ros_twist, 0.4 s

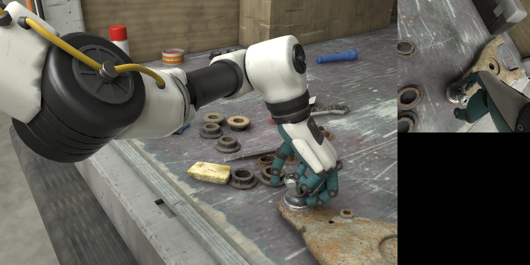R 398 -619 68, 6 30 -95, -19 -93 -30, 55, tips 14 13 124, 24 86 125, 6 79 124, -10 41 59, -23 42 53. Camera -164 -592 449, 87 21 -45, 23 -97 -3

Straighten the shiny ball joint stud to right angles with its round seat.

twist: {linear: {x: 0.007, y: -0.006, z: -0.003}, angular: {x: -0.10, y: 0.00, z: 0.65}}
gripper: {position: 0.057}
thumb: {thumb_x: 0.000, thumb_y: 0.000, thumb_z: 0.000}
index: {index_x: 0.000, index_y: -0.003, index_z: 0.001}
middle: {middle_x: 0.000, middle_y: 0.003, middle_z: -0.001}
ring: {ring_x: 0.000, ring_y: -0.004, ring_z: 0.014}
little: {little_x: 0.003, little_y: -0.006, little_z: 0.011}
